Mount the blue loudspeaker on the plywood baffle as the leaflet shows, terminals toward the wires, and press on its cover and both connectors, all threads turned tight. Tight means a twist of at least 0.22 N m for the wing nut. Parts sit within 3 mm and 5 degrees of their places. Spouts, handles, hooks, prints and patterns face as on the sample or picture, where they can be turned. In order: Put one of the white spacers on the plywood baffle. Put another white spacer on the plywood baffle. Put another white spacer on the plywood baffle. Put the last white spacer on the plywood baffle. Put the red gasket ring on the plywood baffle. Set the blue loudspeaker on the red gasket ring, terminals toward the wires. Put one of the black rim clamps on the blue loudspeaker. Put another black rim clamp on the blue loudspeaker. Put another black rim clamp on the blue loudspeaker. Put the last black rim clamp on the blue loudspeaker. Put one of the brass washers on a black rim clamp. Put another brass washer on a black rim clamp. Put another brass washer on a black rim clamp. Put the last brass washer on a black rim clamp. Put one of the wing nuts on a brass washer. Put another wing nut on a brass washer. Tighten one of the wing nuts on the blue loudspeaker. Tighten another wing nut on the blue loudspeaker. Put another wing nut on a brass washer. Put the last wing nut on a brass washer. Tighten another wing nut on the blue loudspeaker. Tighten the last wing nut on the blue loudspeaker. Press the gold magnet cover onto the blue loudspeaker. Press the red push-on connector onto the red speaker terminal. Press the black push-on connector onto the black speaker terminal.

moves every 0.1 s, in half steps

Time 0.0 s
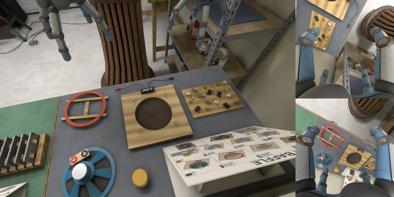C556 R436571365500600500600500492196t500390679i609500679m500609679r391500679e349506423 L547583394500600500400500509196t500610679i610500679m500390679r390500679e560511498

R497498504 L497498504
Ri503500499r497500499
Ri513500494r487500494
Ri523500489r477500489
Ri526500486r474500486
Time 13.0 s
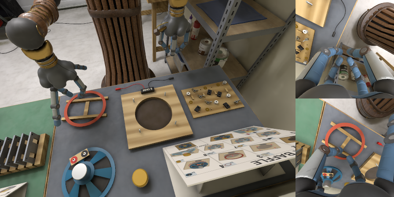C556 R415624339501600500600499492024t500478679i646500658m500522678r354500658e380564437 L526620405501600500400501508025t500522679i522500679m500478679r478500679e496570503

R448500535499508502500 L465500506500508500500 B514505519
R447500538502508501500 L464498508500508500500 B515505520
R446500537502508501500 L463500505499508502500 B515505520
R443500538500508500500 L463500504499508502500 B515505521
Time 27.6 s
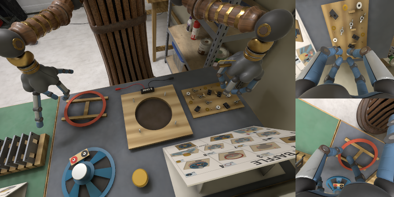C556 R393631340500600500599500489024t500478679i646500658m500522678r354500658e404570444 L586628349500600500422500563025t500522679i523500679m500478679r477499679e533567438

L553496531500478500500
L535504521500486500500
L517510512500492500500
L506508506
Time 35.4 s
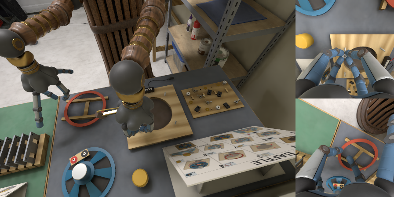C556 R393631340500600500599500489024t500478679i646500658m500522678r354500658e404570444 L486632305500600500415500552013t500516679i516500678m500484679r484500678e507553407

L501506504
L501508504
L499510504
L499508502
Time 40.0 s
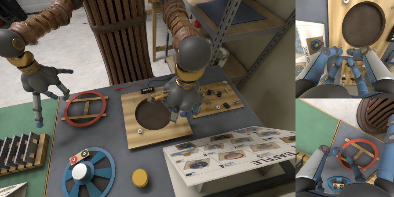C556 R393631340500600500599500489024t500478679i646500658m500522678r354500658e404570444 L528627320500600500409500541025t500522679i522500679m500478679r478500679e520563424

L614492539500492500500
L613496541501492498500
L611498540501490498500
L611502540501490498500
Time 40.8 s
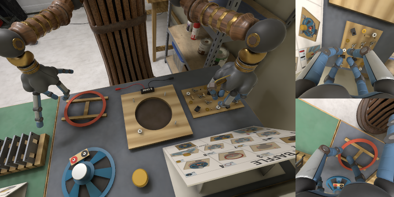C556 R393631340500600500599500489024t500478679i646500658m500522678r354500658e404570444 L574628335499600499404499529025t500522679i522500679m500478679r478500679e531564430

L522510511501498498500
L511506505
L505502504
hold
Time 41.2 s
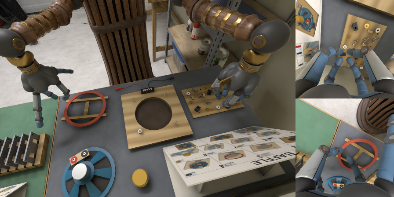C556 R393631340500600500599500489024t500478679i646500658m500522678r354500658e404570444 L578630337500600500404500529025t500522679i522500679m500478679r478500679e532564430

L501500502
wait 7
L498498501
hold
hold
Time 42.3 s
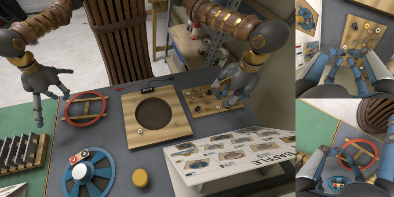C556 R393631340500600500599500489024t500478679i646500658m500522678r354500658e404570444 L578630336500600500404500529025t500522679i522500679m500478679r478500679e532564430

hold
L499516502
L499536502
L499550504
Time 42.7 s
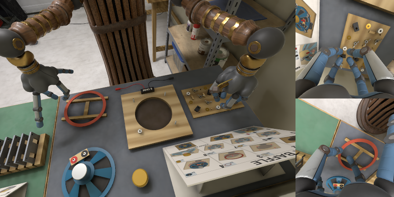C556 R393631340500600500599500489024t500478679i646500658m500522678r354500658e404570444 L578635336500600500404500529025t500522679i522500679m500478679r478500679e532564430

L499554504
L499548502
L499538502
L499530502
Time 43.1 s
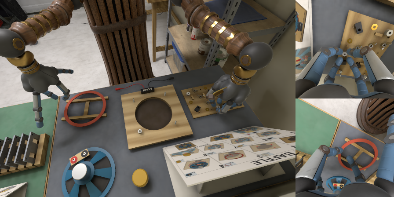C556 R393631340500600500599500489024t500478679i646500658m500522678r354500658e404570444 L577646337500600500404500529025t500522679i522500679m500478679r478500679e532564430

L501524502
L501514502
hold
hold
Lt500498500i497499500m500502500r503500500
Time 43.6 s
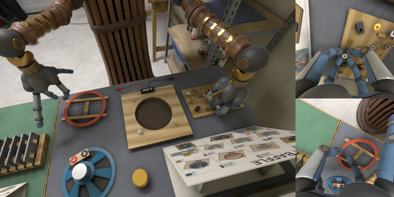C556 R393631340500600500599500489024t500478679i646500658m500522678r354500658e404570444 L578648337500600500404500529025t500522679i522501679m500478679r478500679e532564430

Lt500495500i495499500m500504500r505500500
Lm500504500r505500500
Lt500495500i495500500m500505500r505500500
Lt500495500i495500500m500505500r505500500
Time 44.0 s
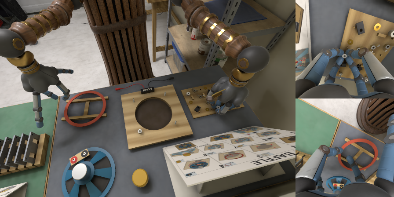C556 R393631340500600500599500489024t500478679i646500658m500522678r354500658e404570444 L578648336500600500404500529016t500517679i517500679m500482679r483500679e532564430

Lt500495500i499500500m500505500r501500500
Lt500498498i496500497m500504497r504500497
Lt500496497i491500495m500508495r509500495
Lt500496496
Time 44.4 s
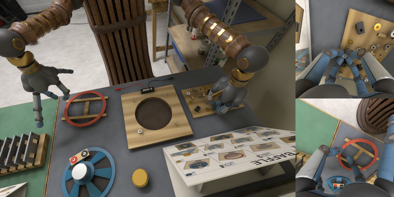C556 R393631340500600500599500489024t500478679i646500658m500522678r354500658e404570444 L578648336500600500404500529013t500516679i516500679m500483679r484500679e532564430

Li492500496m500507496r507500496
Li493500496
hold
hold
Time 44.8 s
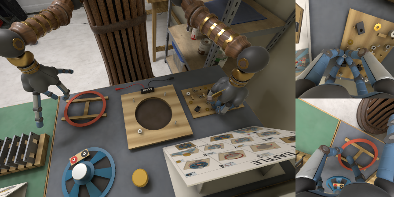C556 R393631340500600500599500489024t500478679i646500658m500522678r354500658e404570444 L578648336500600500404500529013t500516678i516500678m500484678r484500678e532564430

L497484503
L492468500
L472460489
L447462482
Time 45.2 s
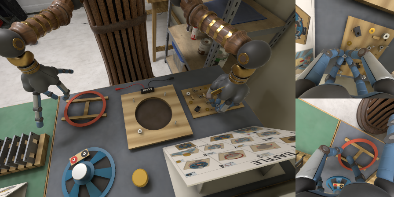C556 R393631340500600500599500489024t500478679i646500658m500522678r354500658e404570444 L573642335500600499404500529013t500516678i516500678m500484678r484500678e531564430

L423464472
L407468463
L400470459
L399474461
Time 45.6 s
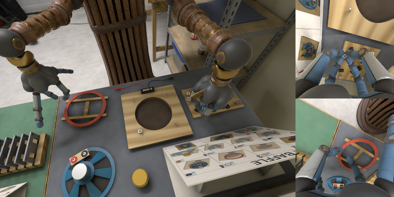C556 R393631340500600500599500489024t500478679i646500658m500522678r354500658e404570444 L552635326500600500404500529013t500516678i516500678m500484678r484500678e527564428

L399480461
L399482461
L410486466
L425492473
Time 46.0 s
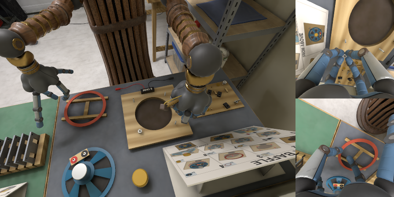C556 R393631340500600500599500489024t500478679i646500658m500522678r354500658e404570444 L531632318500600500404500529013t500516678i516500678m500484678r484500678e521562423

L449496481
L472500489
L487500496
L492498500
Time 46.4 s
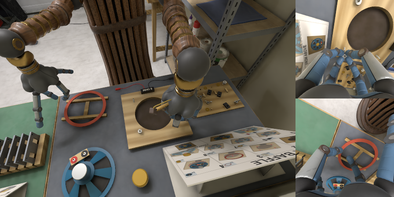C556 R393631340500600500599500489024t500478679i646500658m500522678r354500658e404570444 L525632315500600500404500529013t500516678i516500678m500484678r484500678e519561420

L498498501
hold
Li493499497m499506497r507501497
hold
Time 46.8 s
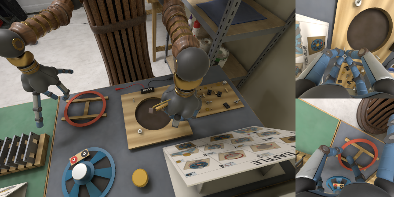C556 R393631340500600500599500489024t500478679i646500658m500522678r354500658e404570444 L524632315500600500404500529013t500516678i516500679m500484678r484500678e519561420

hold
hold
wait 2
L501500502
L501504502
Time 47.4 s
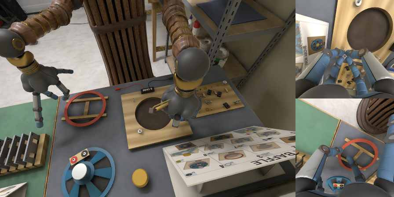C556 R393631340500600500599500489024t500478679i646500658m500522678r354500658e404570444 L524633315500600500404500529013t500516678i516500679m500484678r484501679e519561420

L501508502
L501508502
L502508501
L502510501
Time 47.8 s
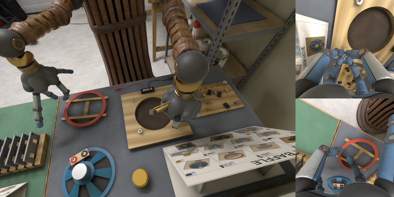C556 R393631340500600500599500489024t500478679i646500658m500522678r354500658e404570444 L525635315500600500404500529013t500516678i516500679m500484678r484501679e519560419

L501510502
L501510502
L501510502
L501508504
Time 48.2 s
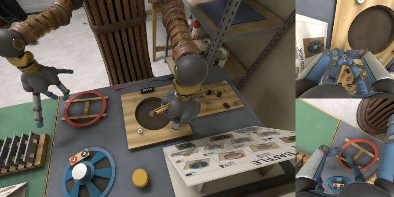C556 R393631340500600500599500489024t500478679i646500658m500522678r354500658e404570444 L525637315500600500404500529013t500516678i516500679m500484678r484501679e519560419

L501508504
L499510502
L499510502t500496499i493500496m500506497r508500496
L501510502
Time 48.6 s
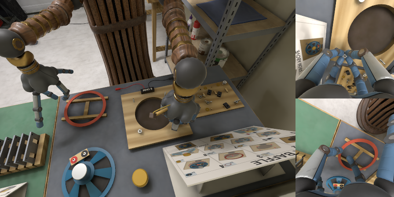C556 R393631340500600500599500489024t500478679i646500658m500522678r354500658e404570444 L525640315500600500404500529013t500516679i516500679m500484678r484501679e519560419

L501510502
L501508502
L501508502
L501510502
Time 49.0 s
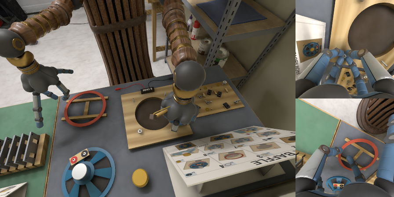C556 R393631340500600500599500489024t500478679i646500658m500522678r354500658e404570444 L525642315500600500404500529013t500516679i516500679m500484678r484500679e519560419

L501510502
L501510504
L501510502
L499506502
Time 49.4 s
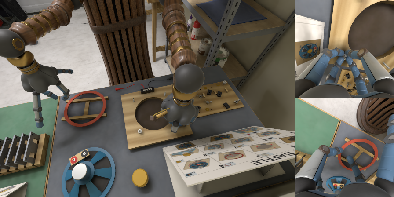C556 R393631340500600500599500489024t500478679i646500658m500522678r354500658e404570444 L525645315500600500404500529013t500516679i516500678m500484678r484500679e519560418

L499502502
hold
hold
Li494501497m500505498r506500497
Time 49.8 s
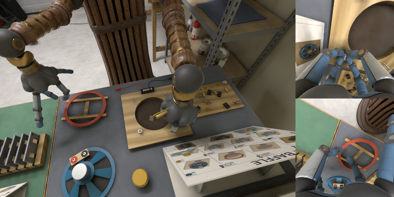C556 R393631340500600500599500489024t500478679i646500658m500522678r354500658e404570444 L525645315500600500404500529013t500516679i516500678m500484678r484500679e519560418

Lt500499499i498500499m500502499r502500499
Lt500501500i501500500m500499500r499500500
Li501500500r499500500
Lt500502500i502500500m500498500r498500500
Lt500503500i502500500m500498500r497500500
